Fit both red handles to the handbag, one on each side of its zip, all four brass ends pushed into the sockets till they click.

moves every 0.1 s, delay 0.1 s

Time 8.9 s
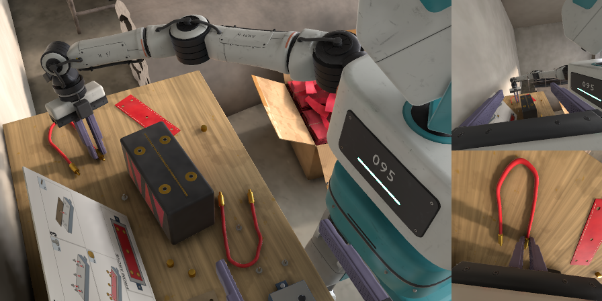C550 R423742446518596478577500563013e485664459 L516636324462507592592498538128e586692258

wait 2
R500495500
R500487500
R500476500
R500466499
R500457499499499501500
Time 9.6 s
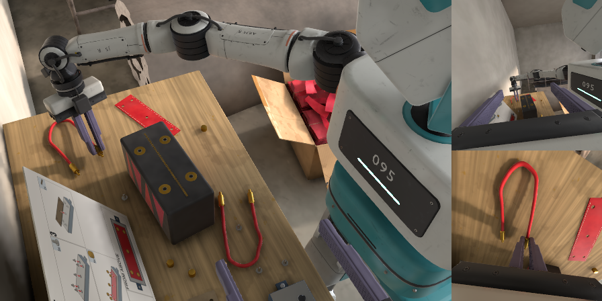C550 R423736446517596478577500563012e486662461 L516636324462507592592498538128e586692258

R500452497497497503500
R499452494495495505500
R498455492493493507500
R497458490492491510500
R497460489491490511500
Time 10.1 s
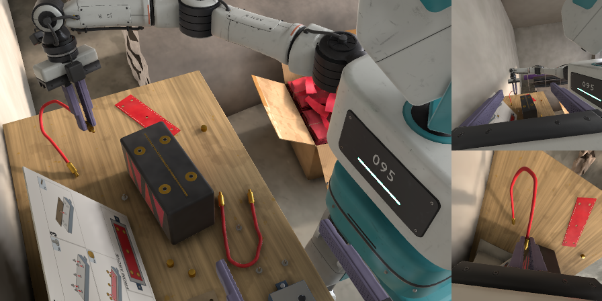C550 R422711443511596473572511568012e489653469 L516636324462507592592498538128e586692258

R498461488491489512500
R498463487491489512500
R499466488492490513500
R499467488492490513500
R501469488493490513500
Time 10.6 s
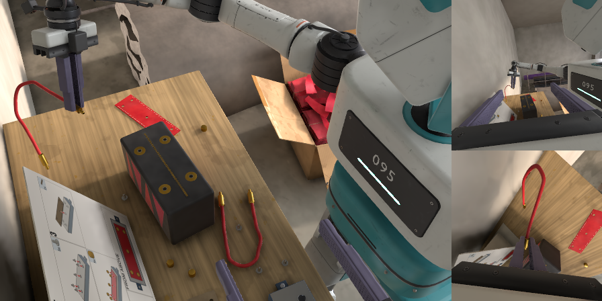C550 R421691437496592460552536577012e495649477 L516636324462507592592498538128e586692258

R501472488493490513500
R501473488494490514500
R502474488494490515500
R504477488495490515500
R504479489495490515500
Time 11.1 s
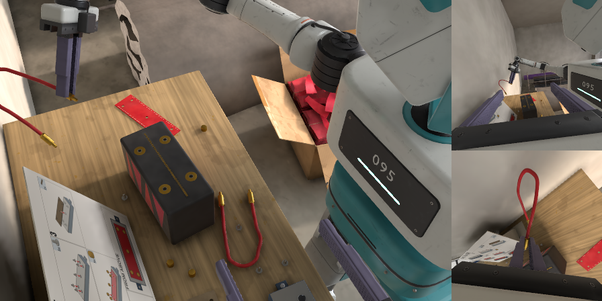C550 R422675430481583448524555580012e501649483 L516636324462507592592498538128e586692258

R505481489496490514500
R506483490497490514500
R506486490497491515500
R507488490497491516500
R508489490497491516500
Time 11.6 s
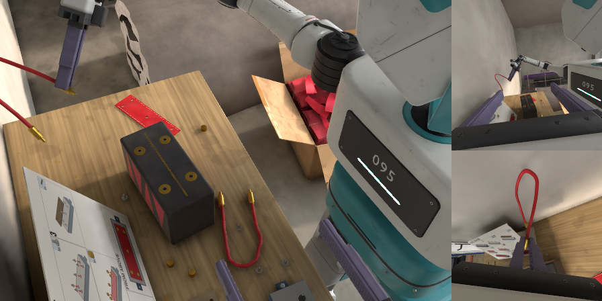C550 R424665424469573439492562578012e508649489 L516636324462507592592498538128e586692258

R509492491498491515500
R510494492498492515500
R511497493498492516500
R512499493499492516500e522503513
R513501494499492516500e522505511 Le499501500
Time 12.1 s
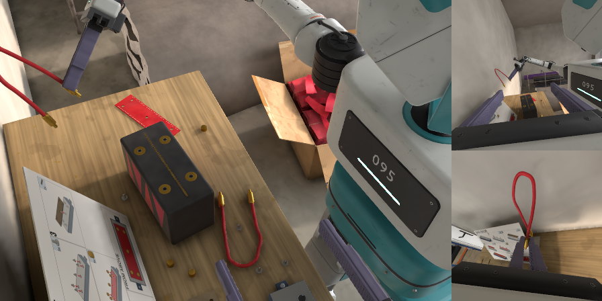C550 R429661419459560431462557573012e519650496 L516636324462507592592498538128e586692258

R514504495500492516500
R515506496500493516500
R516510497500493516500
R517513498500493516500
R519516499501493516500
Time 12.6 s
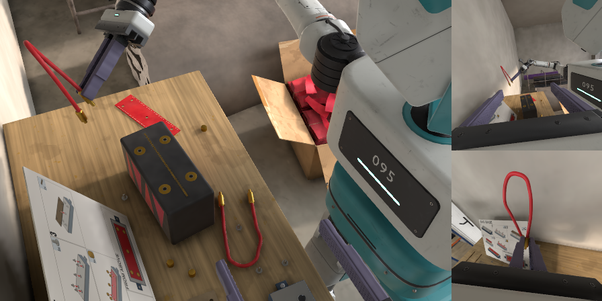C550 R437664416452547426437540566012e533652501 L516636324462507592592498538128e586692258

R520518501501493516500
R521522503501493517500
R522526505502494517500e531521503
R522529506502494515500e531528501
R521531505502495513500
